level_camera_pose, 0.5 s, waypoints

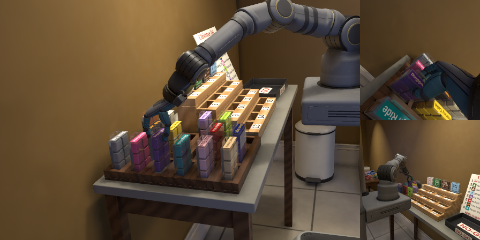R -91 362 938, 0 100 0, -93 0 36, 19, tips 13 24 104, 18 56 105, 3 56 105. Base. Camera 1259, -3 32 95, 100 10 0
R477591485500600500407500536019t500500500i500500500m500500500 B500500500

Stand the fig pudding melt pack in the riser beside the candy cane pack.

R478554485503600499402503481005t501510497i500492498m500496499
